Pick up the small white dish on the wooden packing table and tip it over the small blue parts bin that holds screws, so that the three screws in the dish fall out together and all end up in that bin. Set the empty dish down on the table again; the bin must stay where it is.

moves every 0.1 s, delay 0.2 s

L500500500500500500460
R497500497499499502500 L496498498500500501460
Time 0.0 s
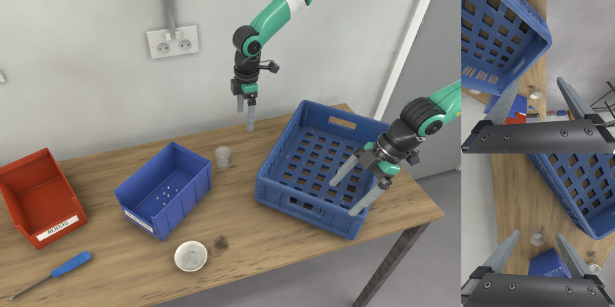C546 R508665441500600500529500404080e548560460 L564664368454588486529500404080e641576392

R494500492497499505500 L490495494499500502460
R490499485495498510500 L482490489498501503460
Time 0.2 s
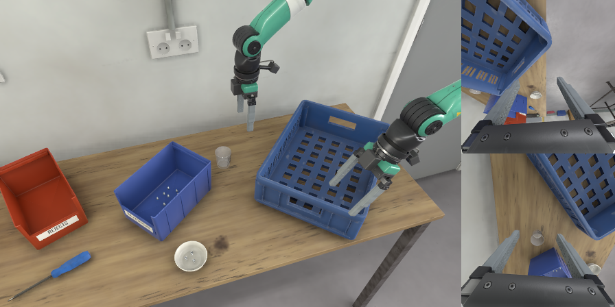C546 R508665441500600500529500404080e548560460 L564664368454588486529500404080e641576392

R487496480493497514500 L475487485496501504460
R487490476492495517500 L469483480495501505473
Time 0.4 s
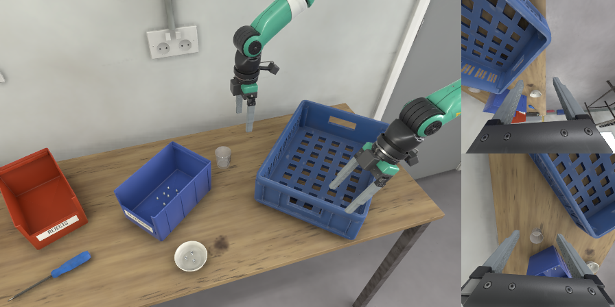C546 R507665440496600498530499405080e549561460 L562663367453587485529500404056e641576392

R489483476491495518500 L466480477495501506500
R493476476490495519500 L465477474495501506500
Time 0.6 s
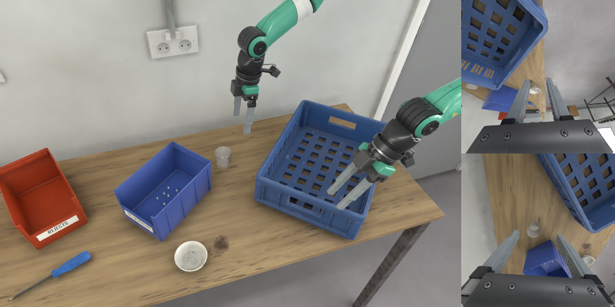C546 R505664436487599494532498405080e555566462 L557660364451585484529498404027e639577391

R497469478489495519500 L466476473494501506500
R501462480489495519500 L467475472493501506500
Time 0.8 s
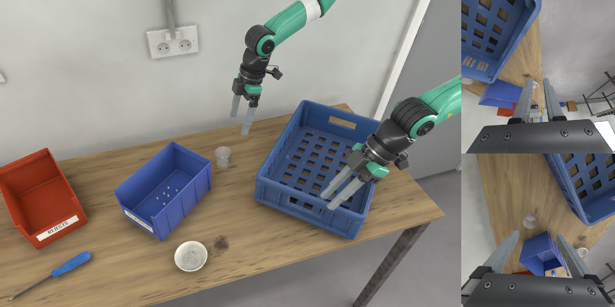C546 R503660432477597488536497407080e562570464 L551657360447583482528496404021e635578391

R505456482488495518500 L469474472493501506500
R509449485488495518500 L470473471493501505500
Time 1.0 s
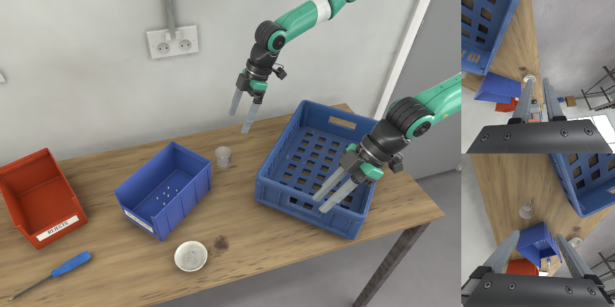C546 R503655428466592481539495408080e570574467 L545652355444580479527494404021e632578390

R513444487488495517500 L471473470493501505500
R516440490489495517500 L473472469493501505500
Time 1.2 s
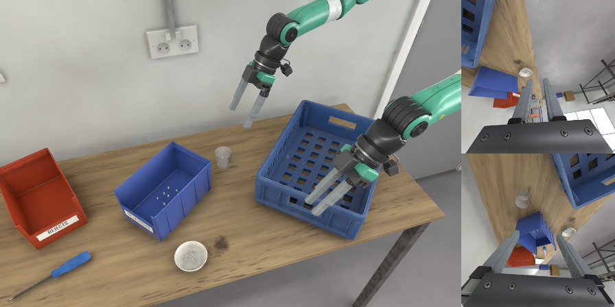C546 R504647425457586473542493410080e578577471 L539648350441577476527491404021e629578388

R518440493489495516500 L474471469493501505500
R520439496489496515500 L476470469492500505500
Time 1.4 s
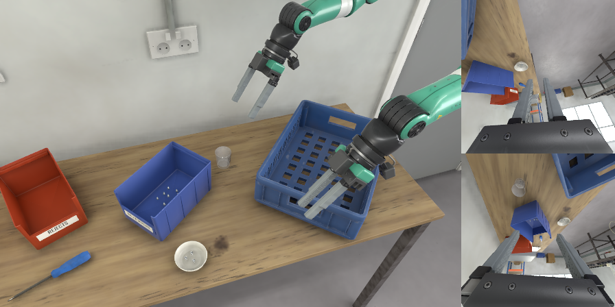C546 R506636423449579466546492412080e585578476 L534643344439575473527488404021e625579387

R521440498489496514500 L477469469492500505500
R522439500490496513500 L479469468492500505500
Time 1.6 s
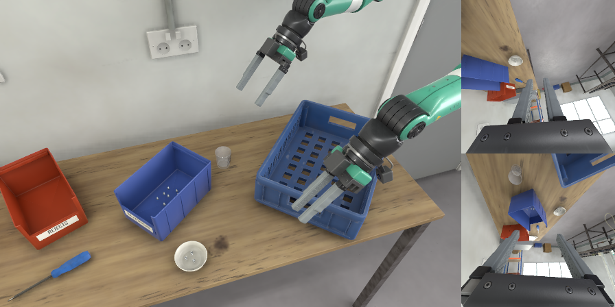C546 R510626421443572460549491414080e592579481 L530638339436571471526484405021e622579385

R522440502491496512500 L480468467492500504500
R522441503491497511500 L482469469492500504500
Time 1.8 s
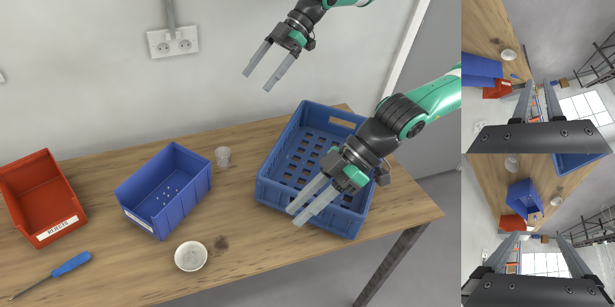C546 R513615421438564454552489415080e599578485 L526632333434568467527480406021e619579384

R521444505491497510500 L485471471492500503500
R519451505492497509500 L489476476494500503500
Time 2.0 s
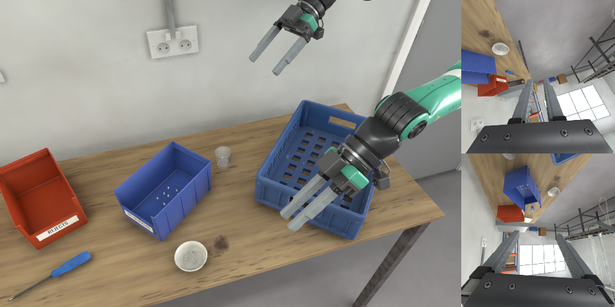C546 R518604422435557449555489417080e604578489 L522626327433565464527477407021e616578382

R515461504494498507500 L492480481495500502500
R510475502496499505500 L495487488
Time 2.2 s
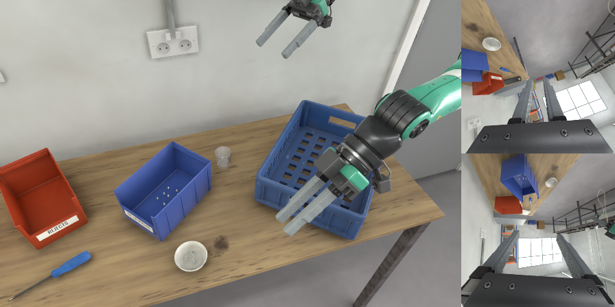C546 R521594423433550445557488419080e608576493 L519621322431561461528473408021e613578380

R505488501 L497493494498500501500
L499498498
